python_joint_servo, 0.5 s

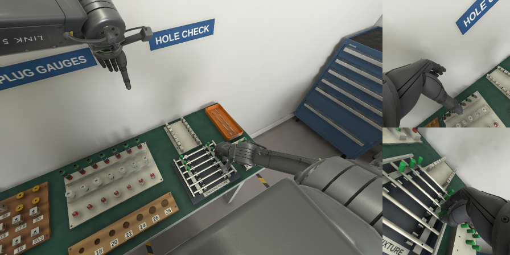R joints -20 57 -20 117 11 -46 48, 368 -319 893, -1 -5 -100, 100 2 -1, 5, tips 13 29 104, 17 47 104, 3 46 104, -8 34 55, -18 33 50. L joints 120 5 -110 84 -95 69 -99, 562 -64 1278, 0 0 -100, -100 0 0, 81, tips 13 10 103, 18 -89 104, 3 -90 105, -11 -90 102, -24 -88 86. Torso joints 893. Base. Head -29 52. Camera 119 -38 1556, 54 -30 -79, -48 -88 0
right.servo_j([-0.348, 0.994, -0.342, 2.038, 0.198, -0.809, 0.835])
right.gripper.move(0.005)
right.move_thumb(0.013, 0.029, 0.104)
right.move_index(0.017, 0.047, 0.104)
right.move_middle(0.003, 0.046, 0.104)
right.move_ring(-0.008, 0.034, 0.055)
right.move_little(-0.018, 0.033, 0.050)
left.servo_j([2.098, 0.095, -1.921, 1.472, -1.660, 1.202, -1.727])
left.gripper.move(0.081)
left.move_thumb(0.013, 0.010, 0.103)
left.move_index(0.018, -0.089, 0.104)
left.move_middle(0.003, -0.090, 0.105)
left.move_ring(-0.011, -0.090, 0.102)
left.move_little(-0.024, -0.088, 0.086)
torso.move(0.893)
base.move(0.000, 0.000, 0.000)
head.move(-0.499, 0.901)

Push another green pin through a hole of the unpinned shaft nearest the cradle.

right.servo_j([-0.331, 0.980, -0.358, 2.017, 0.202, -0.813, 0.824])
right.gripper.move(0.000)
right.move_thumb(0.013, 0.035, 0.103)
right.move_index(0.017, 0.044, 0.103)
right.move_middle(0.003, 0.044, 0.104)
right.move_little(-0.018, 0.033, 0.049)
left.servo_j([2.097, 0.095, -1.921, 1.471, -1.659, 1.202, -1.728])
